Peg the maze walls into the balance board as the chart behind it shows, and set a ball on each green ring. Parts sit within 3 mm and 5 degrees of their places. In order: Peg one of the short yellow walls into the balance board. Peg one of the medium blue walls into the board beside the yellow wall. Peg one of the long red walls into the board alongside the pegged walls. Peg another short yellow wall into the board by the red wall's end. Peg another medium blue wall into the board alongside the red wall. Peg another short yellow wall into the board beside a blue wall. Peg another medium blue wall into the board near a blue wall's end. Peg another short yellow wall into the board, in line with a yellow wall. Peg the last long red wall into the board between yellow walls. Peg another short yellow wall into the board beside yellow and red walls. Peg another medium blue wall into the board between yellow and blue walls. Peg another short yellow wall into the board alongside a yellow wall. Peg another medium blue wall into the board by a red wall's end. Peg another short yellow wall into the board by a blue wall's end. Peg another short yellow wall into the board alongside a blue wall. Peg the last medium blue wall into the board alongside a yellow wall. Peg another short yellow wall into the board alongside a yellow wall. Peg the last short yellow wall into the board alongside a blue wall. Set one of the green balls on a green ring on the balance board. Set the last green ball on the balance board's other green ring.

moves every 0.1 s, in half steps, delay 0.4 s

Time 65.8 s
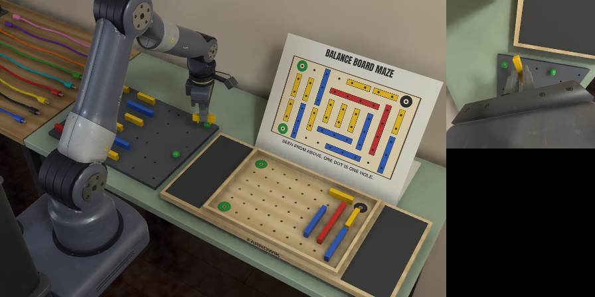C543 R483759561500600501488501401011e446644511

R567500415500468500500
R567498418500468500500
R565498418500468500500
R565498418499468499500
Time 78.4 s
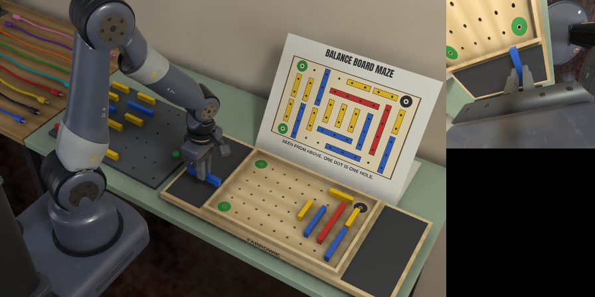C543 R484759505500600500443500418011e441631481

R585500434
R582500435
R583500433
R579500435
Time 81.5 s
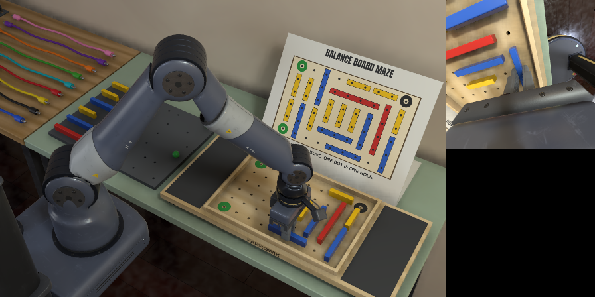C543 R532770466500600499443500418011e476649466

R499484499
R500464500
R489456509
R469464520
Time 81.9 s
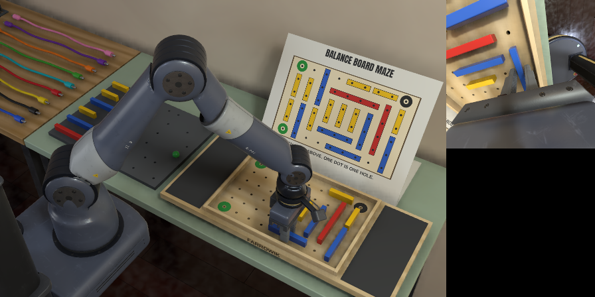C543 R532770466501600500443500418019e476649466

R446480534499500501507
R431492547
R421496554
R411498558
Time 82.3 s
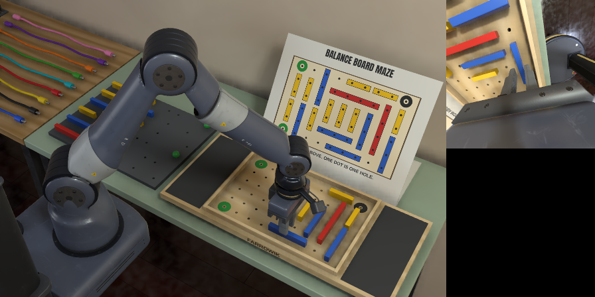C543 R531764467501600500443500418019e472645466

R411498558
R410500560
R410500560
R410500560
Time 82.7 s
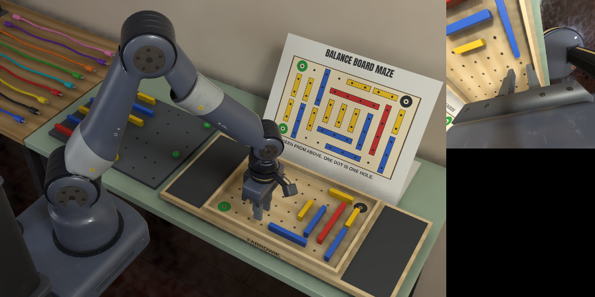C543 R517762476500600499443500418026e462639471

R410498560
R410498560
R414500558
R413500560
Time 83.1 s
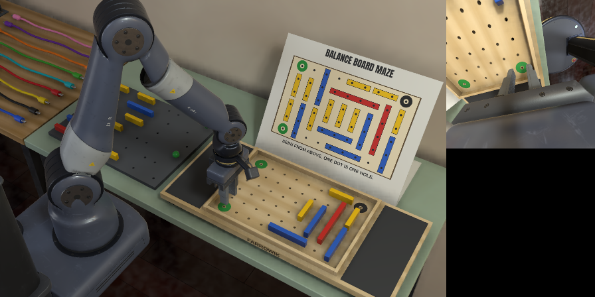C543 R495762491500600499443500418026e451634476

R411500561
R411498561
R411498561500502500500
R414500561
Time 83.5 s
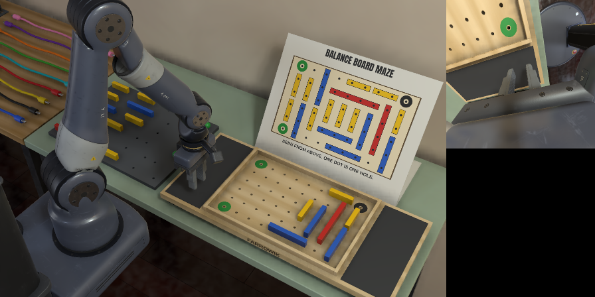C543 R475762505500600499443500418026e441631481

R414500561
R414500561
R413500563
R413500563
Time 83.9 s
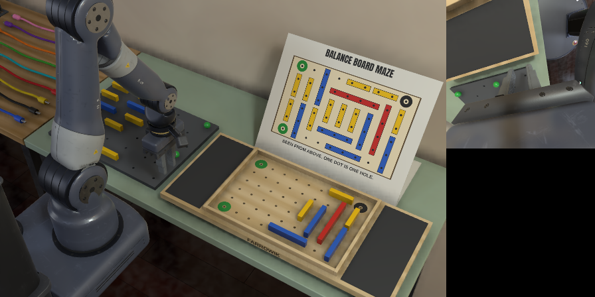C543 R455762518501600499443500418026e431629485

R413502563
R411506561501500501500
R421514554
R438524546
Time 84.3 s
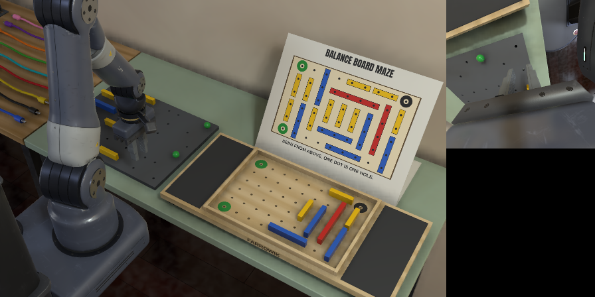C543 R436762531501600499443500418026e424630491

R459530533
R476530519
R489520509
R497508503
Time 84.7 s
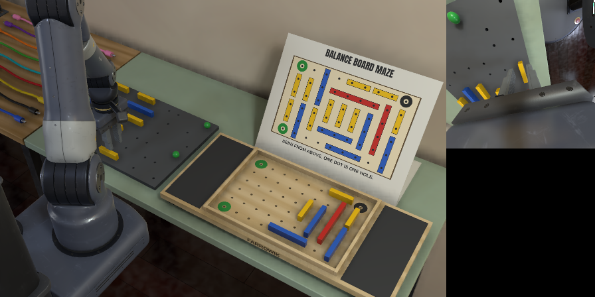C543 R417764544500600499443500418026e417632500

R500502500
hold
hold
R501498499
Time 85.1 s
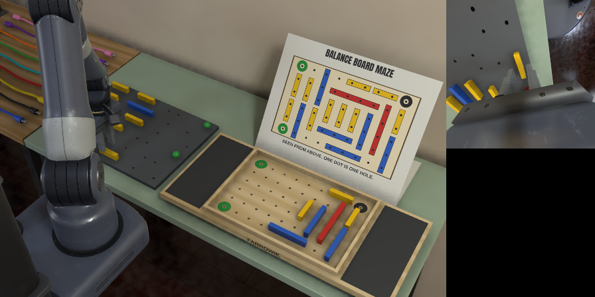C543 R412770547500600500443500418026e414636508

hold
R503498497
hold
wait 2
R501516499501502499500
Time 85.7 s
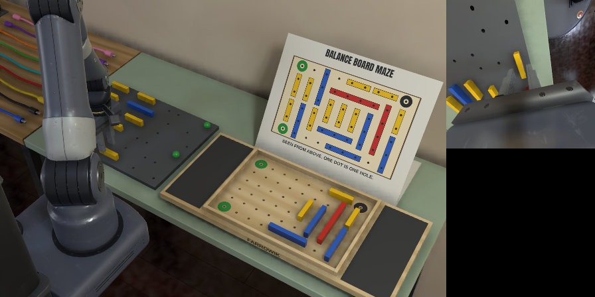C543 R413770547500600500443500418026e414636508

R501530499
R501532499
R503524497
R501514499
R500504497
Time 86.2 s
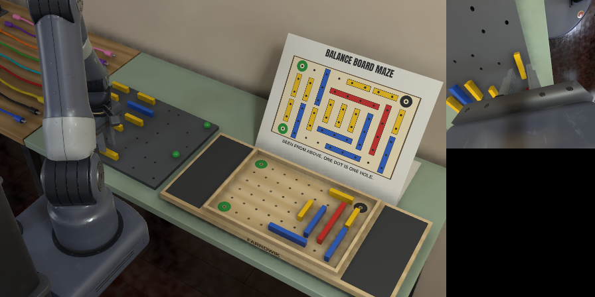C543 R413771547500600500442500418026e414637509

hold
R501498499500500500474
hold
hold
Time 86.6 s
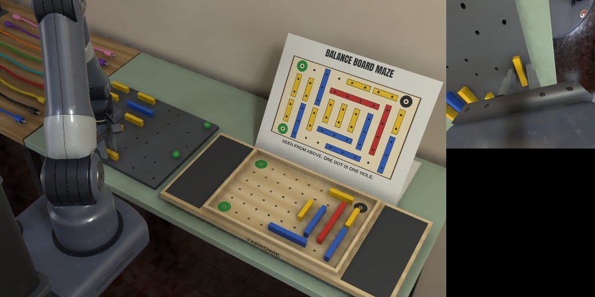C543 R413776547500600500442500419026e414640515

hold
R501496499
R501482499
R501464499
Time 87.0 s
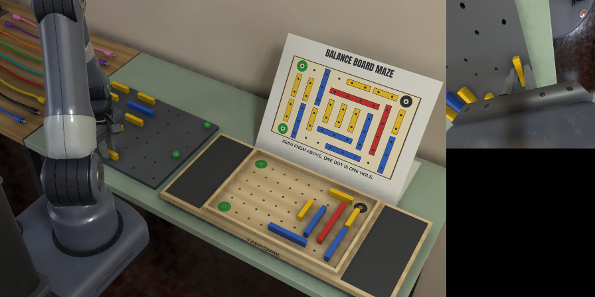C543 R413777547500600500442500419012e413640515

R508452494
R520444491
R542444486
R565450480
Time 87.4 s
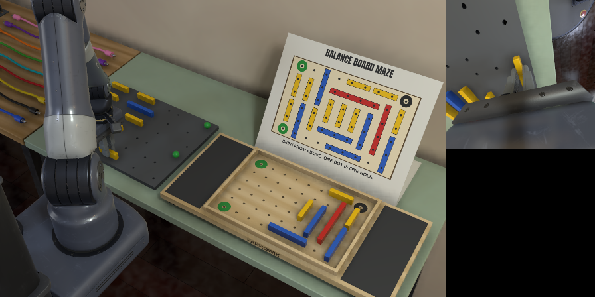C543 R413775547500600500442500419011e414639513

R585468474
R596484471
R600494470
R600498470500498500500
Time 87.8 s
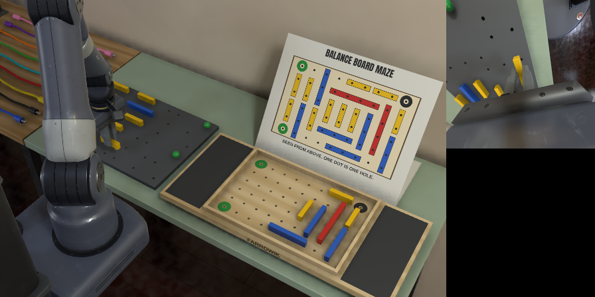C543 R418764546500600500442501418011e416633502

R599500468
R600500470
R602500471
R600502470
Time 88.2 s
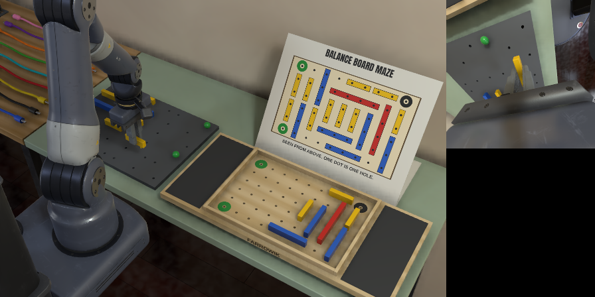C543 R438759540500600500442500419011e424631494

R602502468
R602500471
R600500473
R599502471
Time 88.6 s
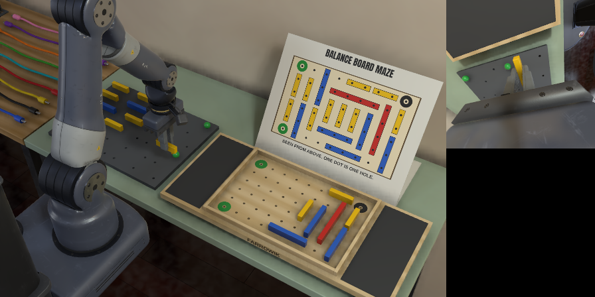C543 R459759533500600501443500418011e433631492

R600502470
R600500470
R600500470500498500500
R599500471
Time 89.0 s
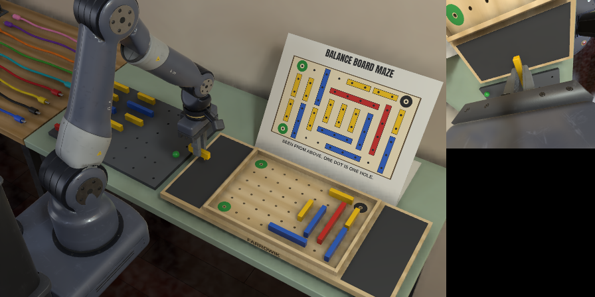C543 R481759527500600500443500418011e443634491

R599500471
R596500471
R600500470
R599500471
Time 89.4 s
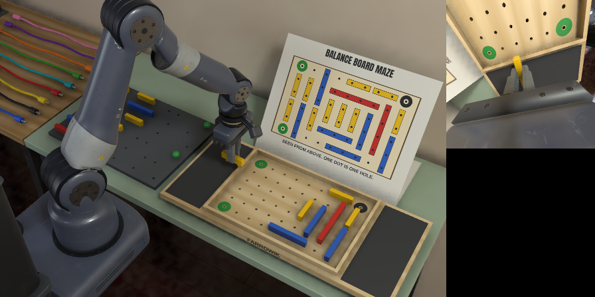C543 R501759521500600500443500418011e455639490

R597500470
R596500471
R583502476
R565504480
